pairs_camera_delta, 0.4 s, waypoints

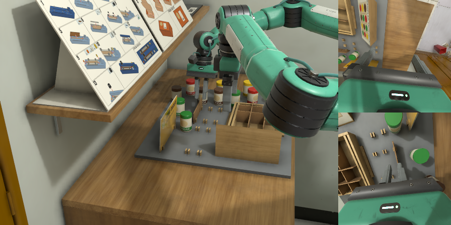R 120 -64 1534, -6 97 21, -94 -13 31, 18. L 163 -40 1075, 2 90 44, -27 43 -86, 110. Base. Camera 723, -2 -90 -44

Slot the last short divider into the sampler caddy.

R: position x=-8 y=+7 z=+5 rotation rx=-0.6 ry=-3.6 rz=-1.0 | L: position x=+1 y=+0 z=+0 | base forward=+0 left=+0 turn_left=+0.0
